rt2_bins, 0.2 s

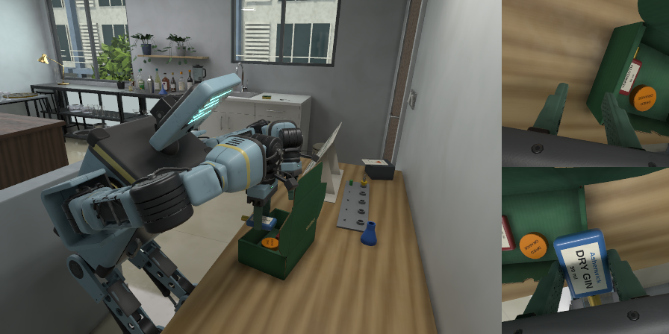R 478 -33 168, 0 -1 -100, 0 -100 1, 49. L 488 256 120, 19 -24 -95, -1 -97 24, 40. Base. Camera 744 -748 614, -37 86 -35, 92 40 2

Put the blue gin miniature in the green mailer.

0 128 128 128 128 128 128 154 128 128 128 128 128 128 162 127 130 128
